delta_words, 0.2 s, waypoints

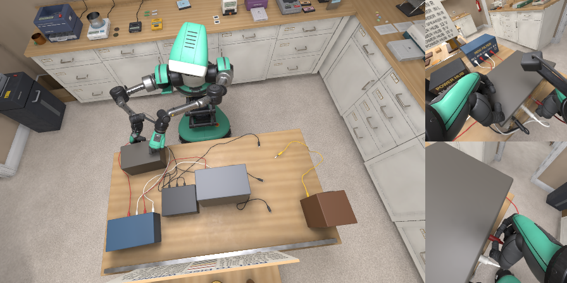R -497 1080 487, 33 93 -19, -94 29 -20, 1, tips 18 34 106, 19 56 108, 6 46 62, -11 43 56, -22 42 51. L -387 974 431, -34 94 6, 17 0 99, 13, tips 17 -27 106, 17 -67 108, 6 -43 75, -10 -40 67, -21 -39 60. Base. Camera 1110, -5 90 43, 100 5 0

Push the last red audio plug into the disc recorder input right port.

R right 1 down 2 near 3 close 1t502518490i504482486m500500500r500500500l501500500 L down 11 ccw 1 open 3t499502500i500502500m500500499r500500499l500499500 B500500500
